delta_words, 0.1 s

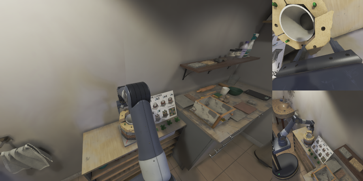R -105 604 588, 0 100 1, -95 0 -33, 78. Base. Camera 829, 0 54 84, 100 0 0

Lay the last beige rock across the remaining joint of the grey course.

R left 1 down 13 tipaway 0 close 18
